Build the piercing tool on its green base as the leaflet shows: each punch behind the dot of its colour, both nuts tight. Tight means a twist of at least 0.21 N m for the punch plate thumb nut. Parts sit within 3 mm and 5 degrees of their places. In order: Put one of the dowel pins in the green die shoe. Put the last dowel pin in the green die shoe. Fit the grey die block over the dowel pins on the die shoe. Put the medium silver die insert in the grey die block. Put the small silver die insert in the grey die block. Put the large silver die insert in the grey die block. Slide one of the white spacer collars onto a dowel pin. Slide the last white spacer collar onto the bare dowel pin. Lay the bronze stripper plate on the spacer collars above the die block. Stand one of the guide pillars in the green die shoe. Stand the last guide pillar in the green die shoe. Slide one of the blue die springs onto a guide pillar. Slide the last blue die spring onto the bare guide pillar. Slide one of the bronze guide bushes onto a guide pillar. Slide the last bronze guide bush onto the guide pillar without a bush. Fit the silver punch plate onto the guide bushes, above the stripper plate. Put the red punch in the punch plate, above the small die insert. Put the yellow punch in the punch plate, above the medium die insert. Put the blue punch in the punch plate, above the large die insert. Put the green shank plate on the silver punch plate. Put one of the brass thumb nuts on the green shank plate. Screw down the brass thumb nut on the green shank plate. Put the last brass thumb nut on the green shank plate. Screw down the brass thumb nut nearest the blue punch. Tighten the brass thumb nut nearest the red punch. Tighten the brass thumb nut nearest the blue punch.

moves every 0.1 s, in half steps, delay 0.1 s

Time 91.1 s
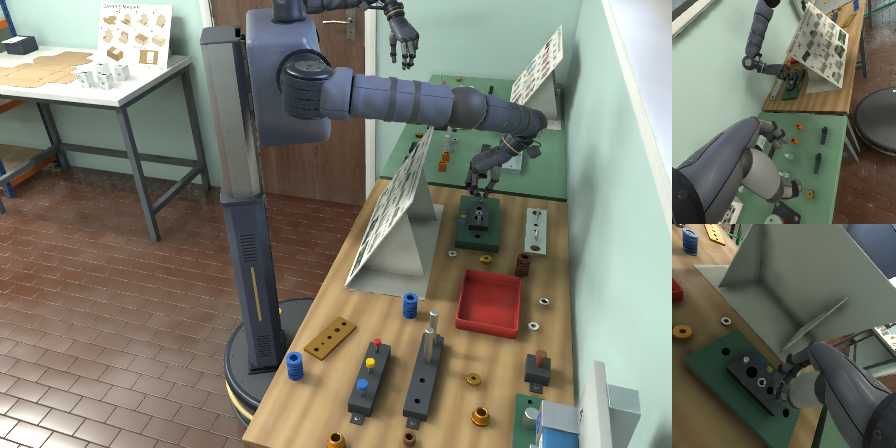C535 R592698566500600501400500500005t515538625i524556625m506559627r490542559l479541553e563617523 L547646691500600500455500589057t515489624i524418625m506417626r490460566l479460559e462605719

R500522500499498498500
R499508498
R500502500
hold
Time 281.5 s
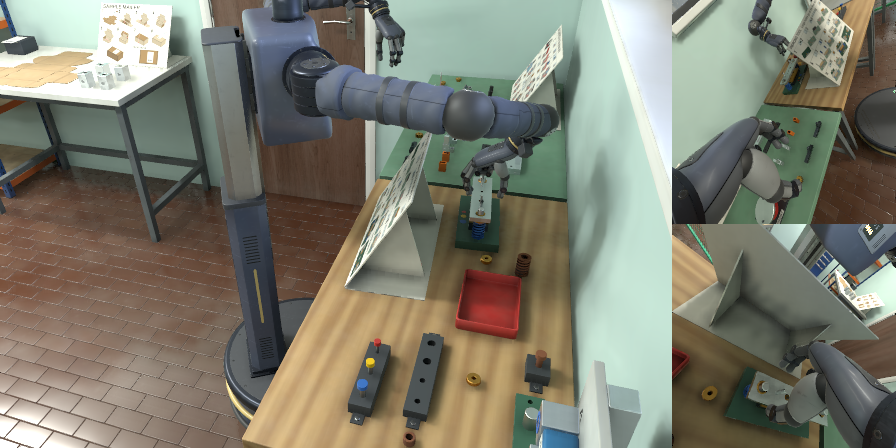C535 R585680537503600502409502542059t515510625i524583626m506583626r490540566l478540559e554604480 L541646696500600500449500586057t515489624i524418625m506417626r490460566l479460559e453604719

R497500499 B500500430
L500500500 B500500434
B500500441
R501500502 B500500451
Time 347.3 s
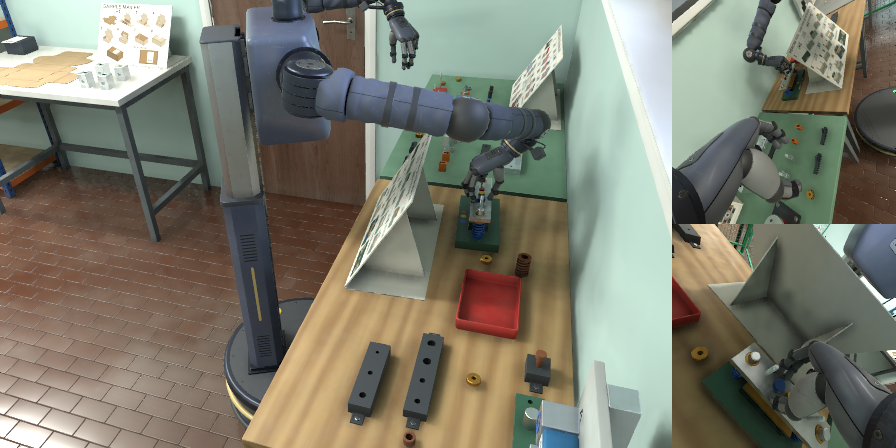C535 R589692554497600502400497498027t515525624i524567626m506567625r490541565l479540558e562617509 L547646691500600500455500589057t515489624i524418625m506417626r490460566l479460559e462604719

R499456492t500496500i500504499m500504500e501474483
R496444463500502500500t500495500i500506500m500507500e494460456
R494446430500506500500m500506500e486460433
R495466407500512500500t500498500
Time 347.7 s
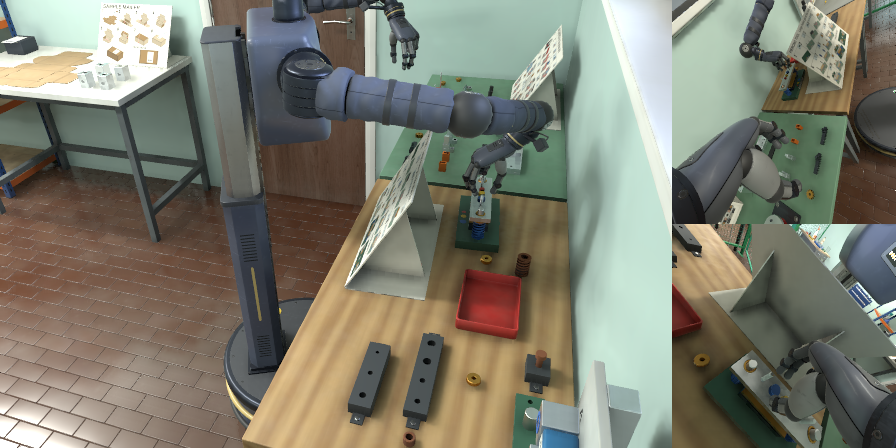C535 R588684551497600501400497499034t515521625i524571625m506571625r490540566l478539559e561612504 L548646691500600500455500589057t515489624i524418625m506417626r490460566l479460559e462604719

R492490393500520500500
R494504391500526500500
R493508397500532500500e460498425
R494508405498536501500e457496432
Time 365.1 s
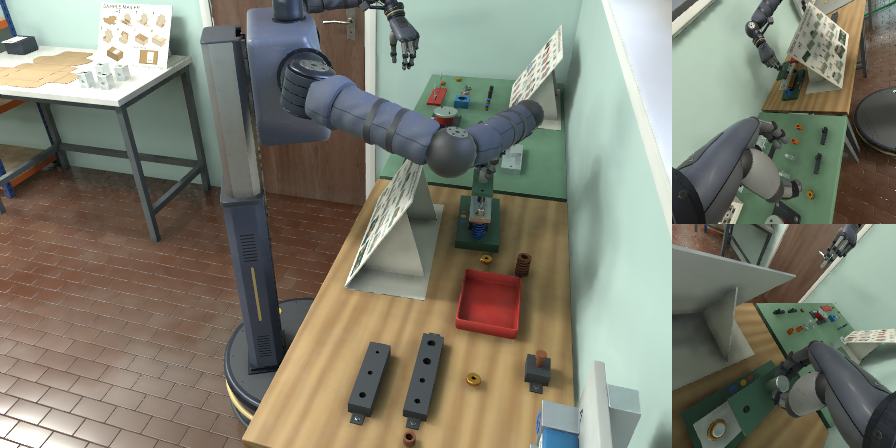C535 R590677560497600501475498597016t515530624i523562626m505561625r490543556l478542551e549621479 L548646691500600500455500589057t515489624i524418625m506417626r490460566l479460559e462604719

R497504499i497482493m501493497
R497504499
hold
hold
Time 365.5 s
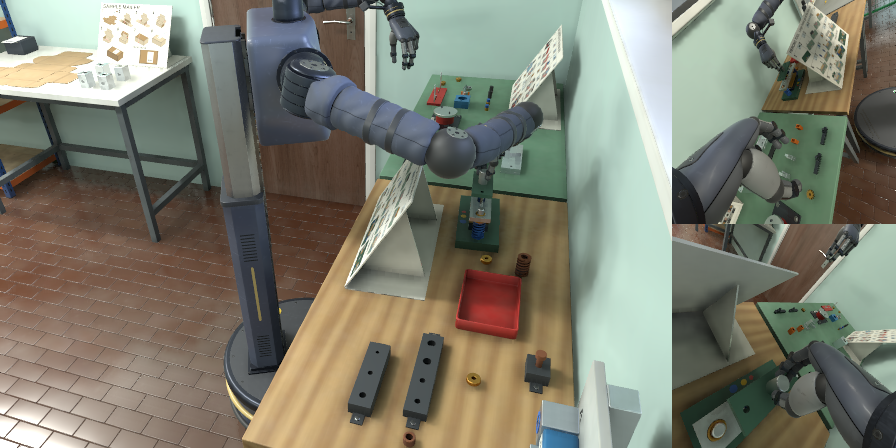C535 R590678561497600501474498597016t515531624i523563626m506561625r490543556l478542551e549621479 L547646691500600500455500589057t515489624i524418625m506417626r490460566l479460559e462604719

hold
R499500498
R502500499
R500500500
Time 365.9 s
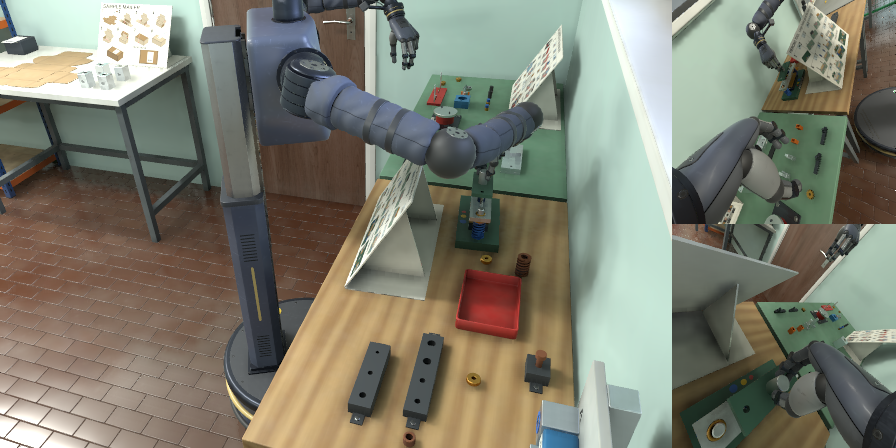C535 R590678561497600501474498597016t515531624i523563626m506561625r490543556l478542551e549621480 L547646691500600500455500589057t515489624i524418625m506417626r490460566l479460559e462604719

R496498501
hold
R496492499
hold
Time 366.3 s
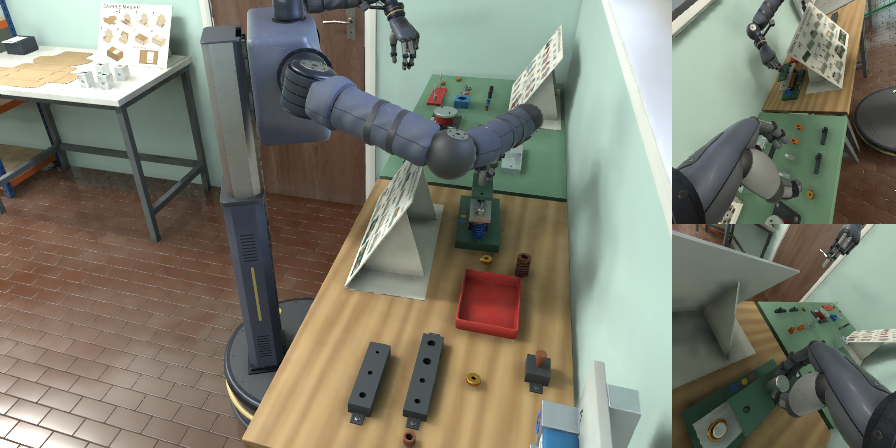C535 R590679560497600501474498597016t515531624i523563626m506561625r490543556l478542551e549622480 L548646691500600500455500589057t515489624i524418625m506417626r490460566l479460559e462604719

R497494499
R499494496
hold
R501494497
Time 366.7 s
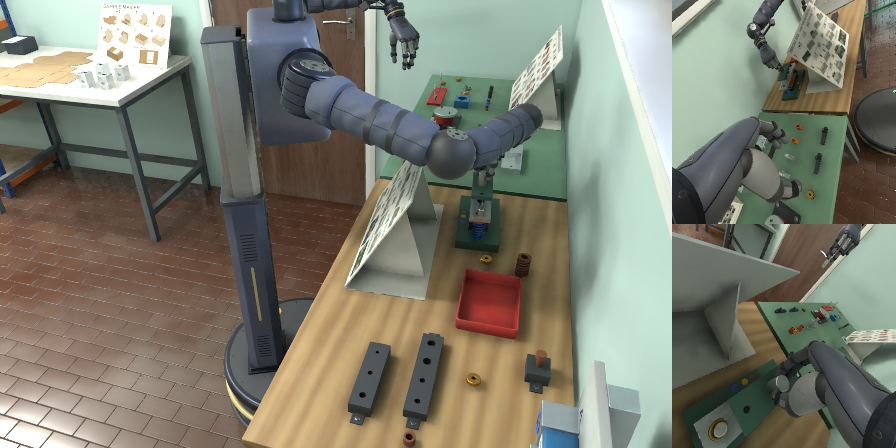C535 R590679560497600501474498597016t515531624i523563626m506561625r490543556l478542551e549622479 L548646691500600500455500589057t515489624i524418625m506417626r490460566l479460559e462604719

R502496499e503492501
hold
R498494501
hold
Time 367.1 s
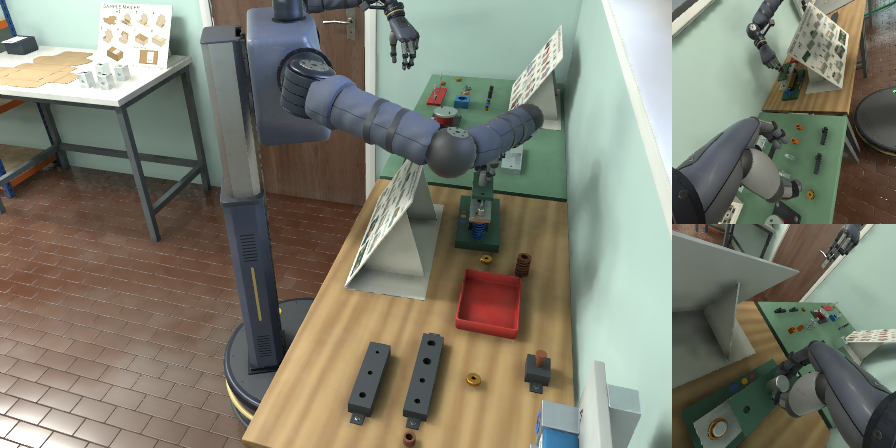C535 R590679560497600501474498597016t515531624i523563626m506561625r490543556l478542551e549621479 L548646691500600500455500589057t515489624i524418625m506417626r490460566l479460559e462604719

hold
R498496501t502524491m500493497
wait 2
R498506501
R497518499
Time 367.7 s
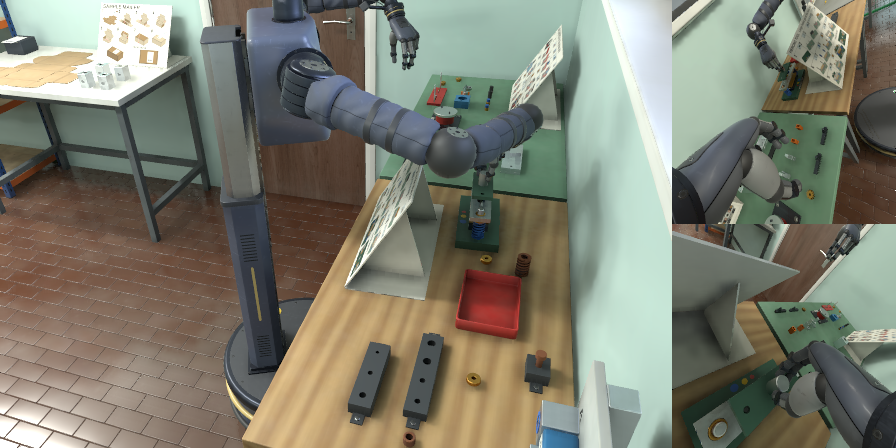C535 R590679560497600501474498597016t515531624i523562626m506561625r490543556l478542551e549621479 L548646691500600500455500589057t515489624i524418625m506417626r490460566l479460559e462604719

R497520499
R497518499t502518494i498486495m500495498
R500508500t500506498i500495498m500498499
Rt500499500i500501500m500501500
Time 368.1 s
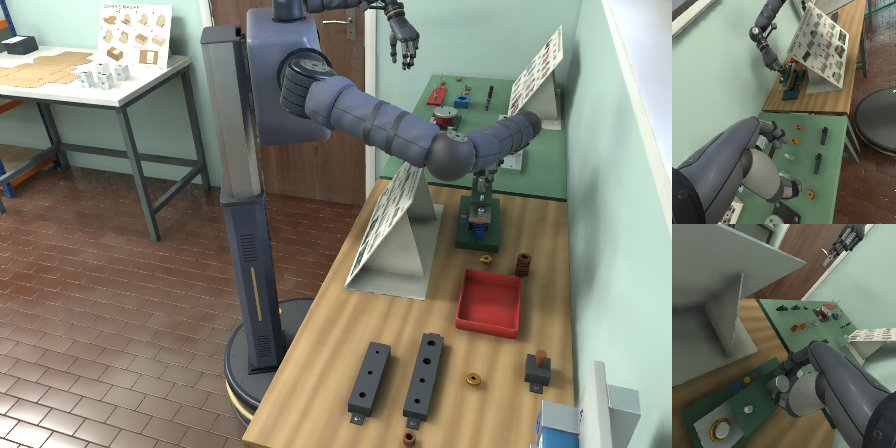C535 R590683560497600501474498597016t515530624i523562626m506561625r490543556l478542551e549623480 L548646691500600500455500589057t515489624i524418625m506417626r490460566l479460559e462604719

Rt500498500i500502500m500502500
Rt500497500i499504500m500504500
Rt500497500i499504500m500504500
Rt500495500i500506500m500507500r500498504l500500503
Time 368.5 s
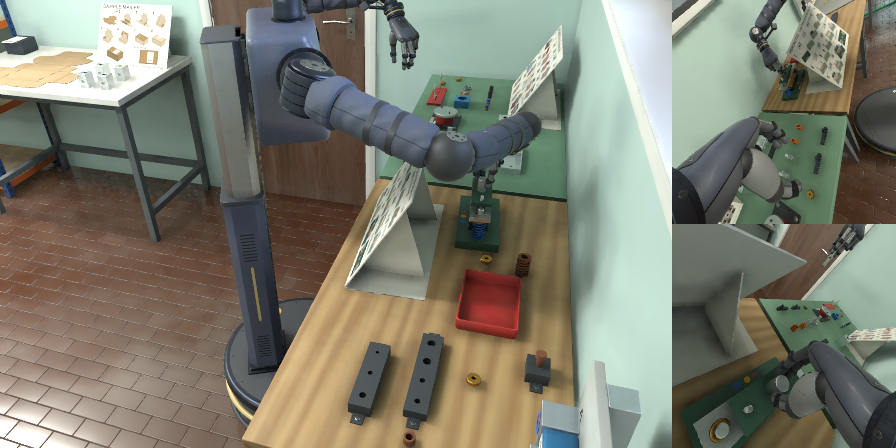C535 R590683560497600501474498597022t515527624i523565626m506564625r490543556l478542551e549623480 L547646691500600500455500589057t515489624i524418625m506417626r490460566l479460559e462604719

Rl500499503
Rt500498500i501502500r500498507l501498506
Rr500500504l500499504
Rr500500504l500500503
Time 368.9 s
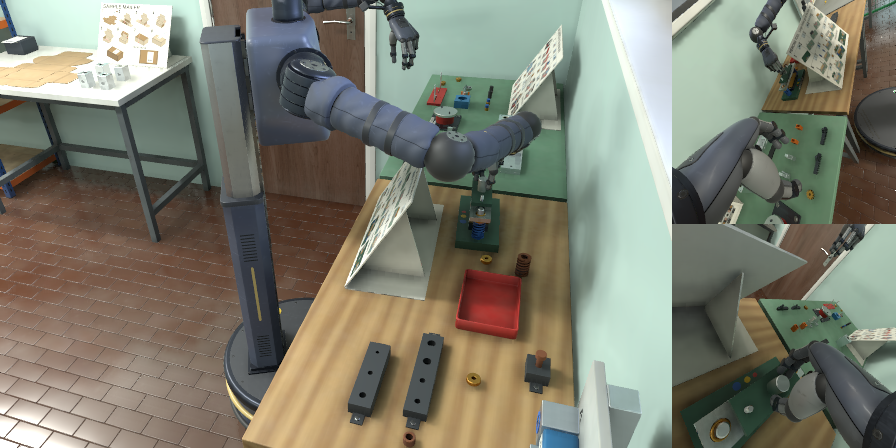C535 R590683560497600501474498597032t514523624i523571626m506570625r490541560l478540554e549623480 L547646691500600500455500589057t515489624i524418625m506417626r490460566l479460559e462604719

Rr500500502l500500502
Rr500500502
Rr500500502
Rl500500501
Rr500499501
hold
Rl501499501
R500502500
hold
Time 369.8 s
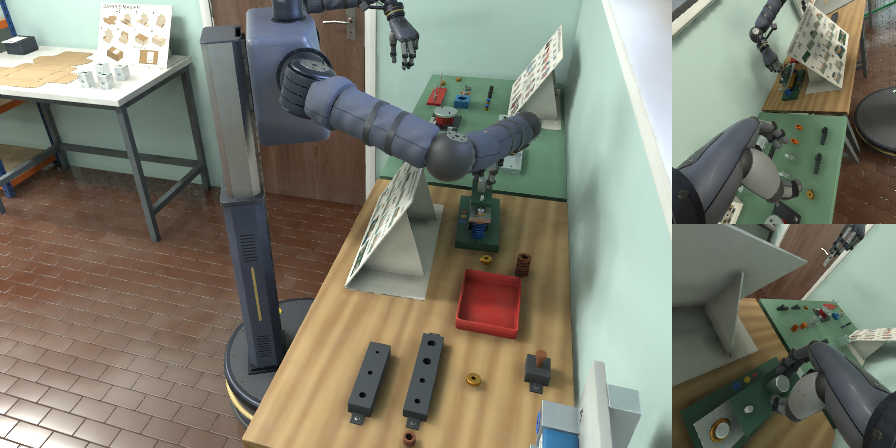C535 R590683560497600501474498597032t514523624i524570626m506571625r490540566l478540559e549623480 L547646691500600500455500589057t515489624i524418625m506417626r490460566l479460559e462604719

hold
hold
R499478498
R499454496500502500500t501496500i500504500m500504500
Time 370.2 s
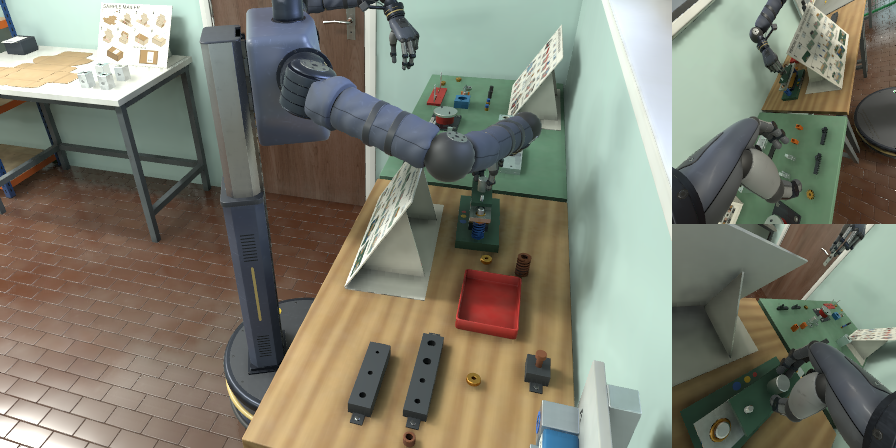C535 R590684560497600501474498597032t514523624i524570626m506571625r490540566l479539560e549623480 L547646691500600500455500589057t515489624i524418625m506417626r490460566l479460559e462604719

R498444482500514500500
R496450463500526500500e472468452
R495468453499532498500t500498500e464472447
R496486449499536498500e458484449
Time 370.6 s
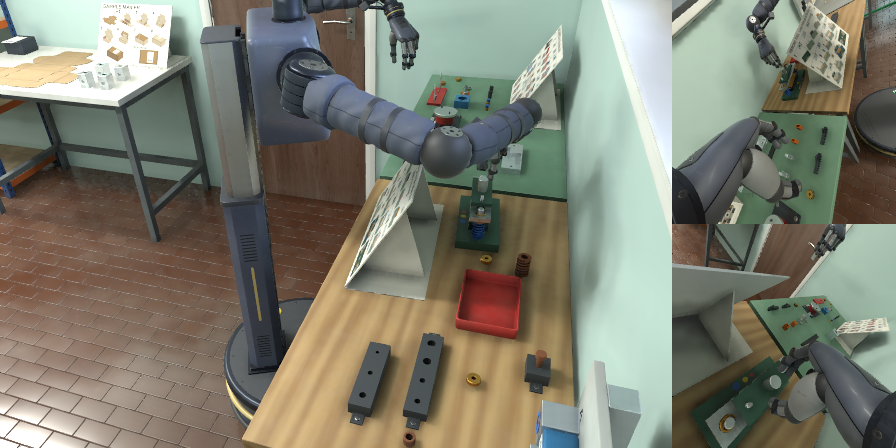C535 R590672555498600501488498599040t515519624i524574626m506574625r490540566l479539560e546618474 L547646691500600500455500589057t515489624i524418625m506417626r490460566l479460559e462604719

R496500449500536500500e454486450
R496508451500536500500e453492454
R496514451500536500500e452494457
R494520449499536498500
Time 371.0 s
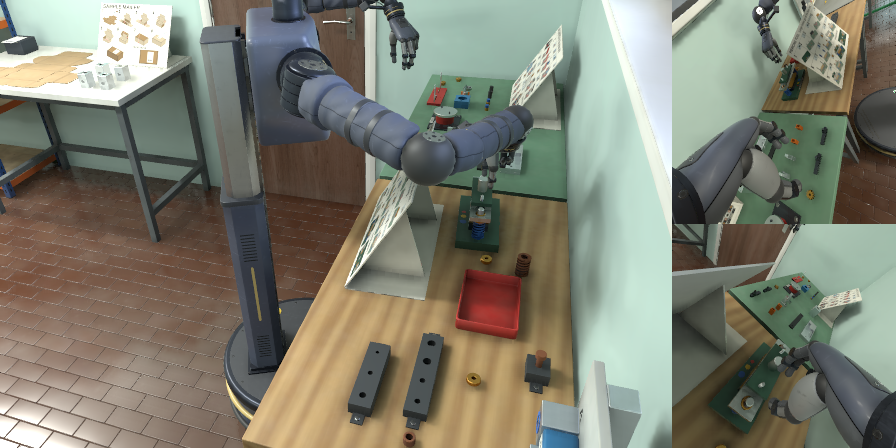C535 R589673544498600501515499599041t515519624i524574626m506574625r490540566l479539560e536615463 L547646691500600500455500589057t515489624i524418625m506417626r490460566l479460559e462604719

R494528449499536498500
R494536449498536501500
R496546451498536501500
R496558451499536498500
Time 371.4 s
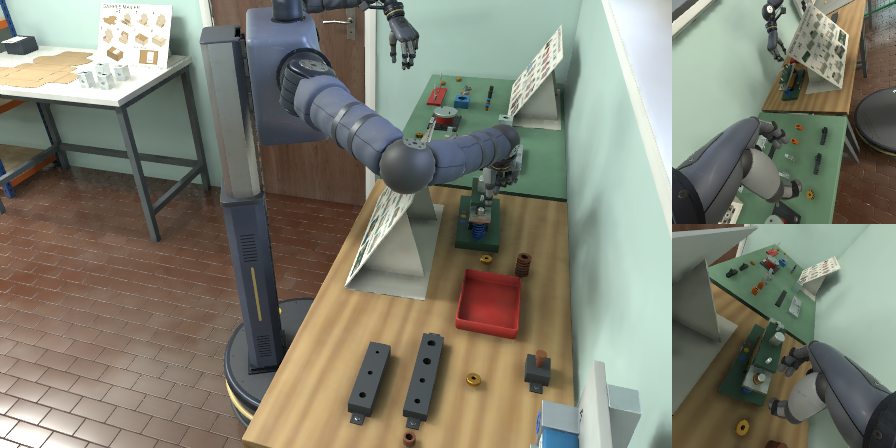C535 R588680532499600501542499591041t515519624i524574626m506574625r490540566l479539560e526614456 L547646691500600500455500589057t515489624i524418625m506417626r490460566l479460559e462604719

R496568451499536498500
R495574451498534501500
R496578461498528501500
R498580475499520498500
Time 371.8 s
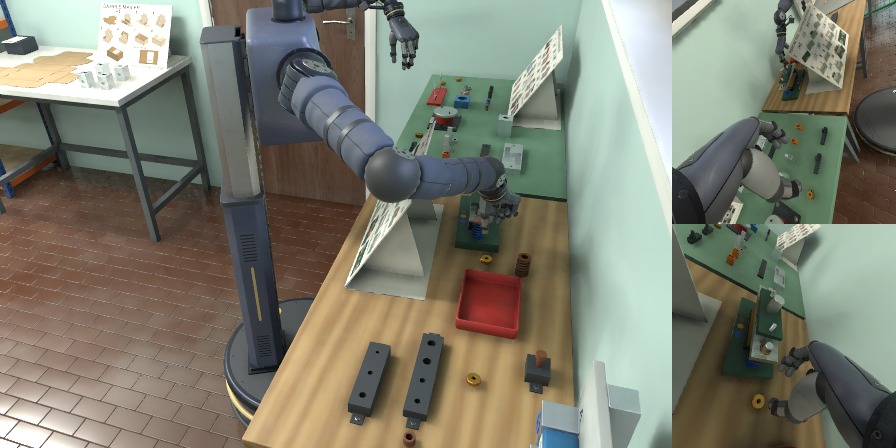C535 R587695522499600500564500577041t515519624i524574626m506574625r490540566l479539560e520616452 L547646691500600500455500589057t515489624i524418625m506417626r490460566l479460559e462604719

R500564487
R500544494500502500500
R499524498
hold
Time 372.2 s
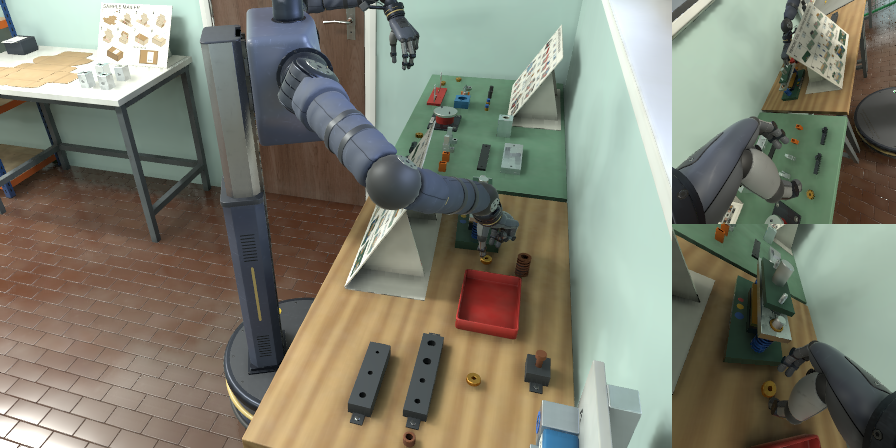C535 R587708519500600501569500572041t515519624i524574626m506574625r490540566l479539560e520621453 L547646691500600500455500589057t515489624i524418625m506417626r490460566l479460559e462604719

R500500500
hold
hold
R498516501e508500504
R496532501497500499500
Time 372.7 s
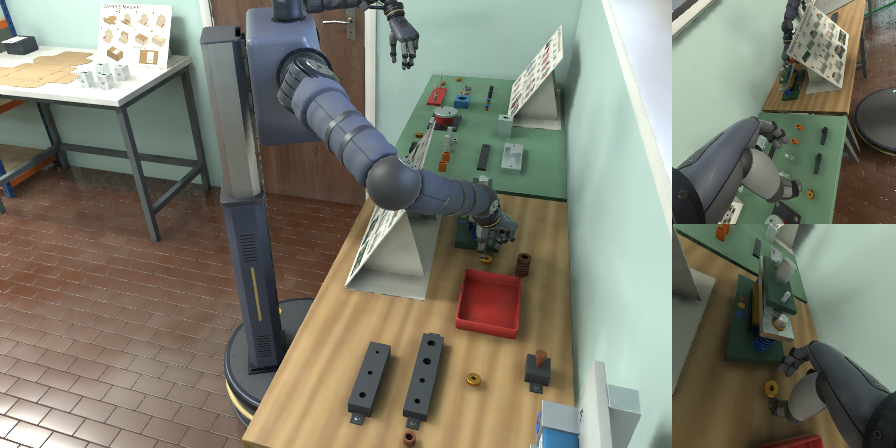C535 R587708519500600500569500572041t515519624i524574626m506574625r490540566l479539560e520621453 L547646691500600500455500589057t515489624i524418625m506417626r490460566l479460559e462604719

R498534501
R498530501
R500516500
hold
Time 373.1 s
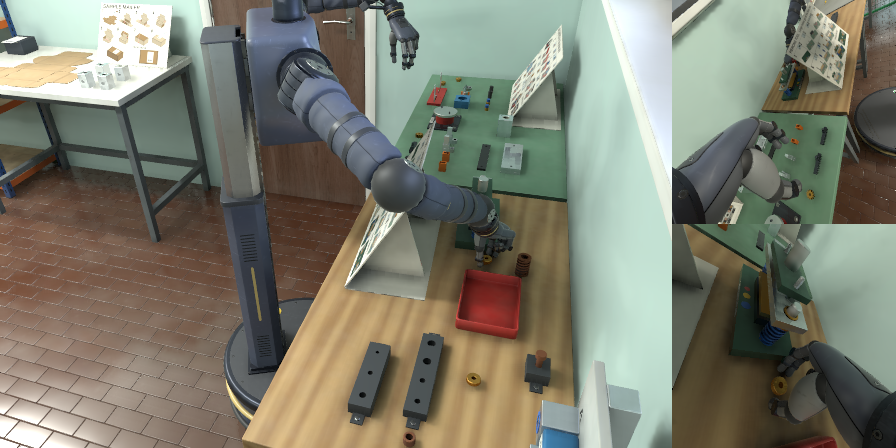C535 R586715520500600499569500572041t515519624i524574626m506574625r490540566l479539560e522623455 L547646691500600500455500589057t515489624i524418625m506417626r490460566l479460559e462604719

R500500500
Rt500506500i500494500m500495500
hold
Ri500494500m500495500
Rt500504500i500494500m500495500
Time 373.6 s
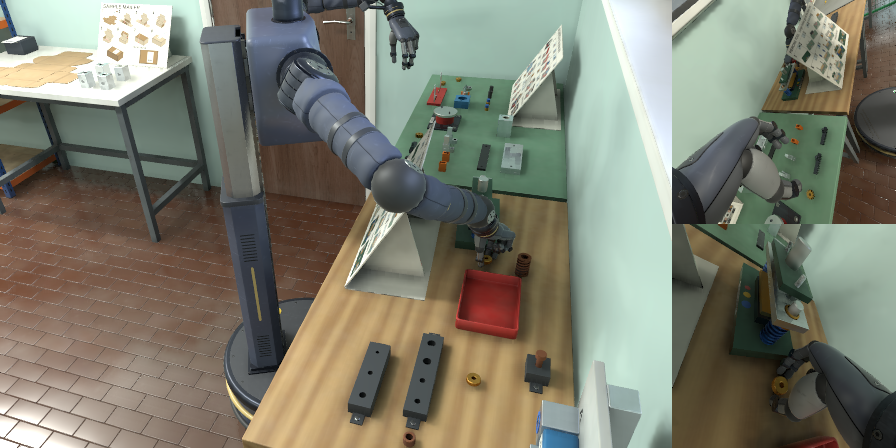C535 R586715520500600499569500572031t515524624i524569626m506570625r490540566l479539560e523624455 L547646691500600500455500589057t515489624i524418625m506417626r490460566l479460559e462604719

Rt500504500i500494500m500495500
Rt500504500i500494500m500495500
Rt499500500m500495500
Rt500499500i500499499m500498500
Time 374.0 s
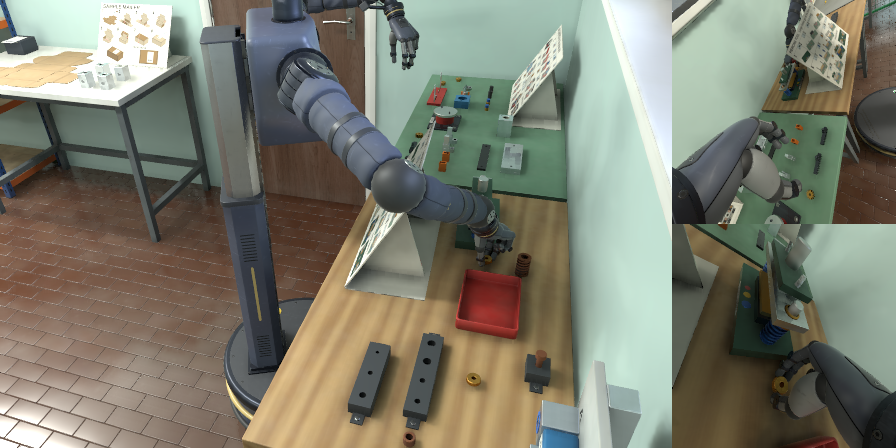C535 R586715520500600499569500572023t515526625i524564626m506565625r490540566l479539560e523624455 L547646691500600500455500589057t515489624i524418625m506417626r490460566l479460559e462604719

Rt501507499i499496499m500498499l500500499
Rt501514497i499494498m500497498r500500497l500500498
Rt502518496i499492498m500495498l501500497
Rm500494498r500500497
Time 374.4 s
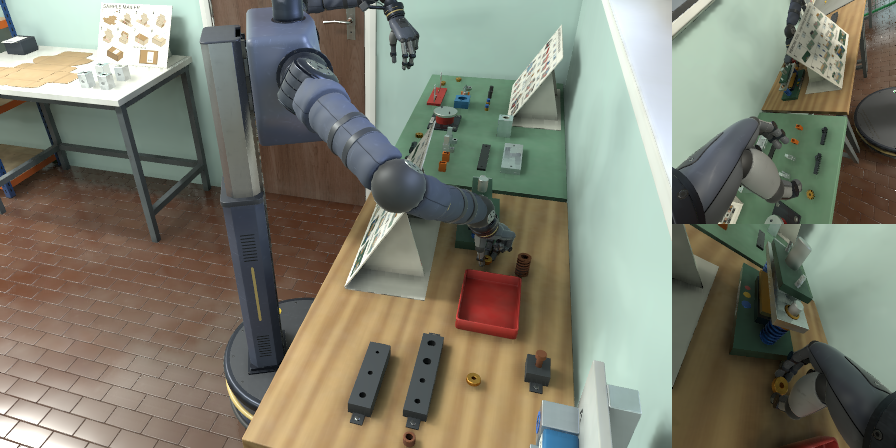C535 R586715520500600499569500572021t515527625i524563626m506564625r490540565l479539558e523624455 L547646691500600500455500589057t515489624i524418625m506417626r490460566l479460559e462604719

Ri499491498m500493498r500500497l501501497
Rm500493497r500500497
Ri498491497r500500497l500500498
Rr500500497l500500498
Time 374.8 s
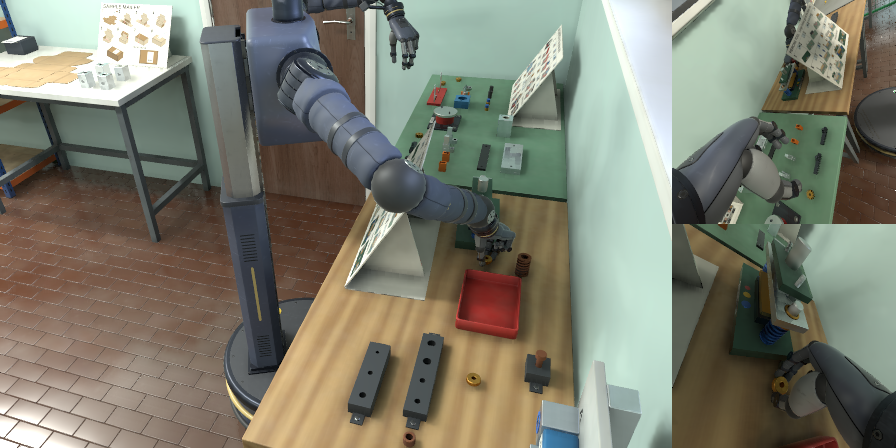C535 R586715520500600499569500572020t515528625i524562626m507564625r490540561l479540555e523624455 L547646691500600500455500589057t515489624i524418625m506417626r490460566l479460559e462604719

hold
R500490500r500501497l500501498
R500474500
R500464500
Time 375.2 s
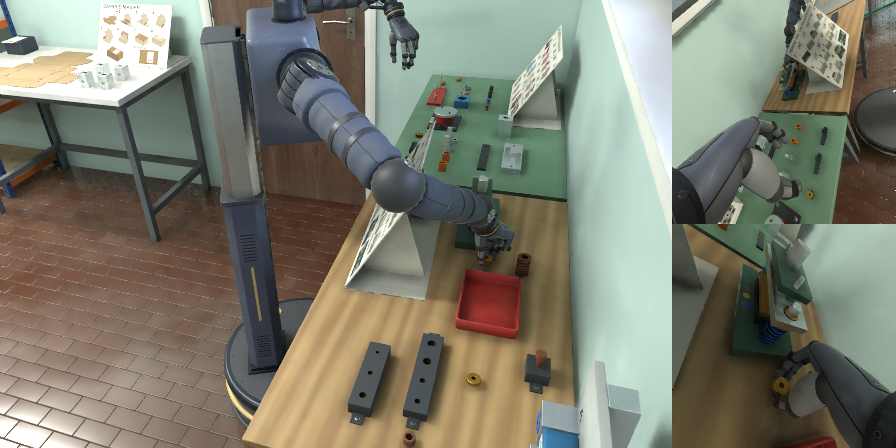C535 R586714520500600499569500572021t515527625i524562626m507564625r491540558l479540553e522623455 L547646691500600500455500589057t515489624i524418625m506417626r490460566l479460559e462604719

R500462500r499501499l500501499
R500472500
R500488500
Rr500502499l500501499
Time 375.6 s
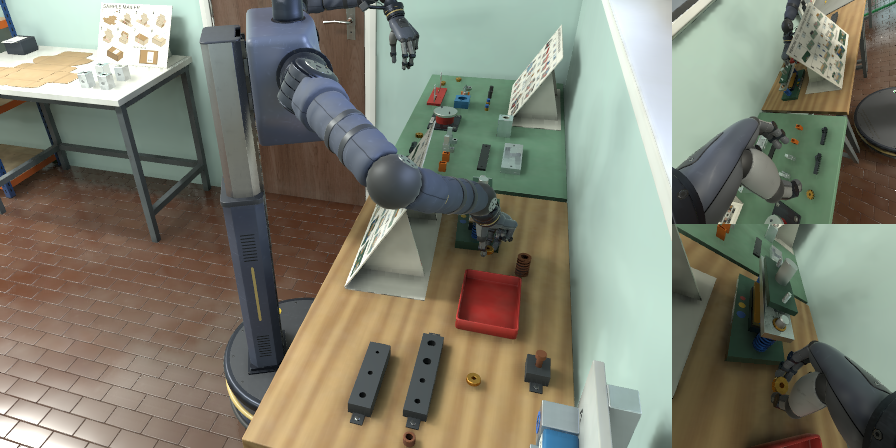C535 R586708519501600499569500572021t515527625i524562626m507564625r490541557l478541552e520620453 L547646691500600500455500589057t515489624i524418625m506417626r490460566l479460559e462604719

hold
hold
R500478500
R499452503
R501426516
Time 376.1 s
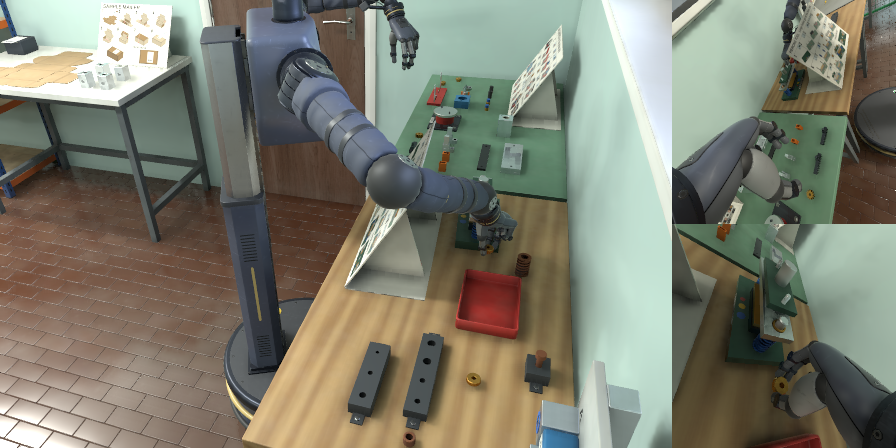C535 R586706520500600499569500572021t515527625i524562626m507564625r490543556l478542551e520620453 L547646691500600500455500589057t515489624i524418625m506417626r490460566l479460559e462604719

R504414532
R507414553
R508420569e532484515
R510430581t503516496
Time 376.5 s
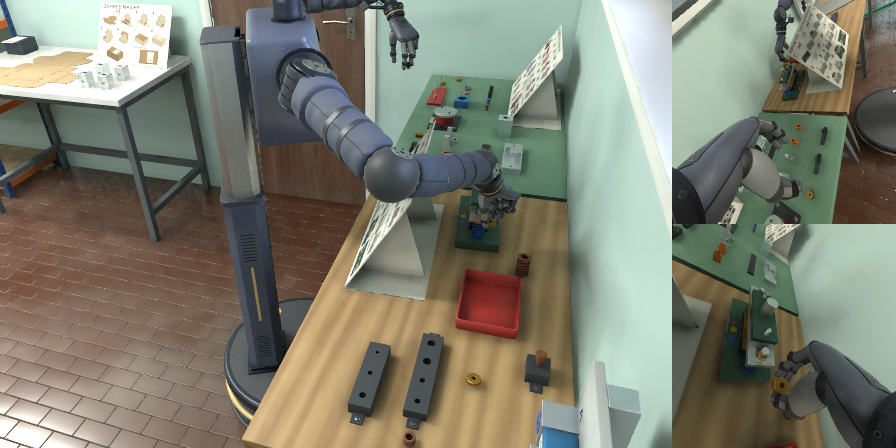C535 R587688526501600499569500572021t515527625i524562626m507564625r490543556l478542551e520616452 L547646691500600500455500589057t515489624i524418625m506417626r490460566l479460559e462604719

R512440589
R512454595
R512466601503502501500
R513478605
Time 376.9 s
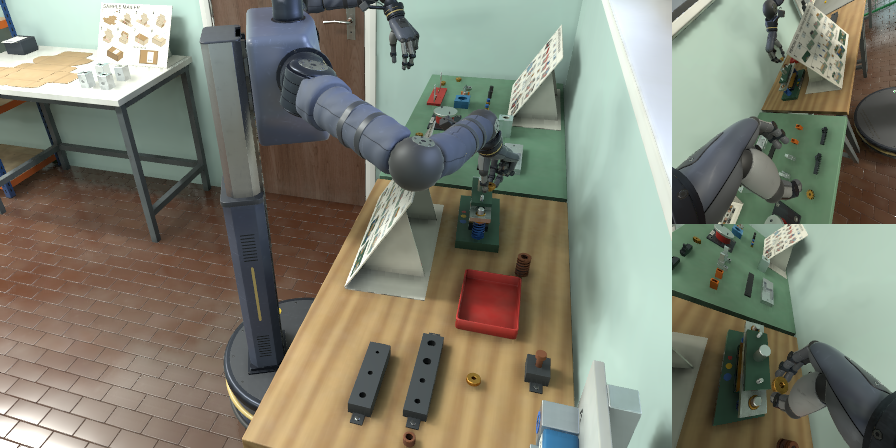C535 R589675546500600499569500572021t516527625i524562626m507563625r490543556l478542551e532615460 L547646691500600500455500589057t515489624i524418625m506417626r490460566l479460559e462604719

R513490603e568510572
R511514591e557516570
R509534573e541524560
R504542543e520526536
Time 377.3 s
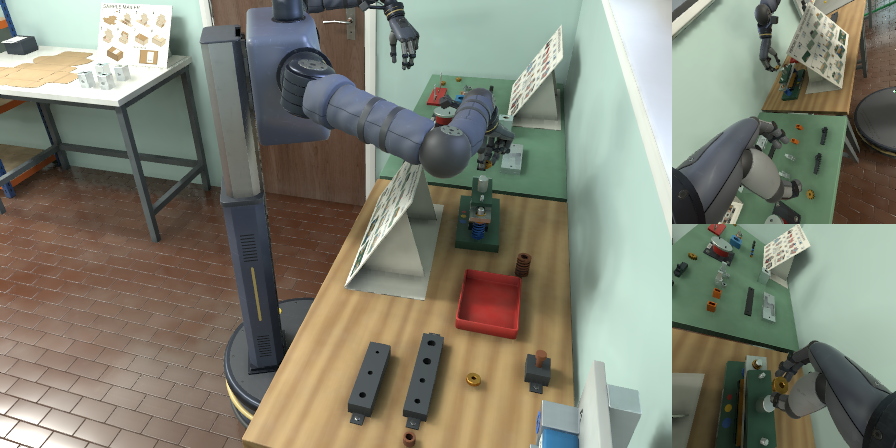C535 R592674568500600500570500572021t516527625i524562626m507563625r490543556l478542551e546618475 L547646691500600500455500589057t515489624i524418625m506417626r490460566l479460559e462604719

R501538515e505522515
R500524500e499512504
R499508498
hold
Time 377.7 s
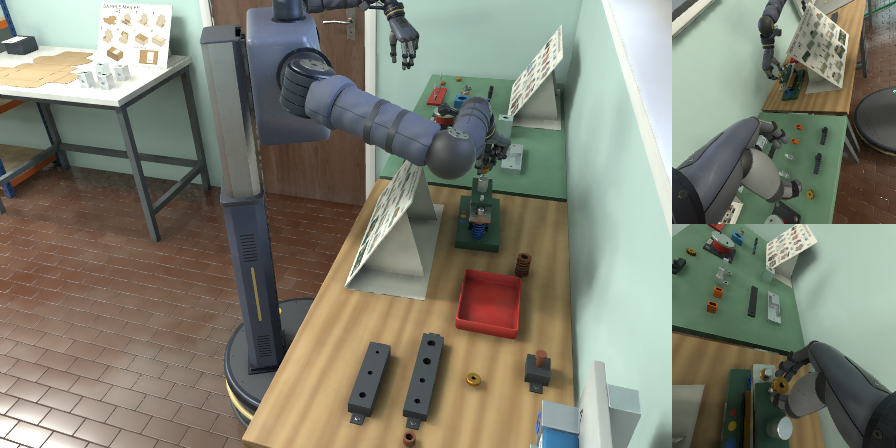C535 R593681573500600500570500572021t516527625i524562626m507563625r490543556l478542551e549622480 L547646691500600500455500589057t515489624i524418625m506417626r490460566l479460559e462604719

hold
hold
hold
hold
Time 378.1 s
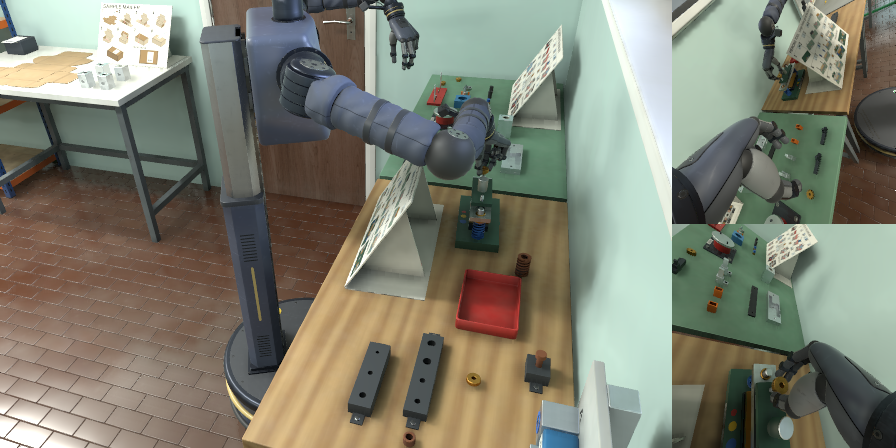C535 R593681573500600500570500572021t516527625i524562626m507563625r490543556l478542551e549622480 L547646691500600500455500589057t515489624i524418625m506417626r490460566l479460559e462604719

R502502499
R502504499499498498500
R500506500
R500506500
R500508500
